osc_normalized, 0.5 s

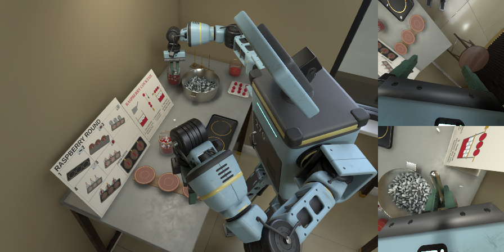R 327 -640 1026, 3 24 -97, 100 -9 1, 15. L 440 180 1248, 0 0 -100, 1 100 0, 110. Base. Camera 542 608 1970, -16 -66 -74, -98 22 1

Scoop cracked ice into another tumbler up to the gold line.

[-0.007, -0.055, 0.052, 0.164, -0.021, 0.000, 1.00, 0.000, 0.000, 0.000, 0.000, 0.000, 0.000, -1.00, 0.000, 0.000, 0.000]
